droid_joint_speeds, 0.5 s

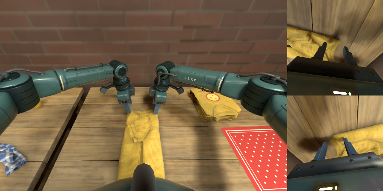R joints 80 17 -93 66 -91 75 138, 552 -57 870, -1 14 -99, -100 -1 1, 53. L joints 82 19 -96 68 92 -73 -42, 553 72 874, -1 -14 -99, 100 0 -1, 53. Torso joints 406. Base. Head 0 42. Camera 113 0 1340, 74 0 -67, 0 -100 0

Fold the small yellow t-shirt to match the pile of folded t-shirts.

[-0.09, -0.05, -0.03, -0.10, -0.04, -0.08, -0.04, 0.52, -0.10, -0.05, -0.01, -0.09, -0.05, 0.07, -0.04, 0.52, 0.000, 0.000, 0.000, 0.000, 0.00, 0.00]
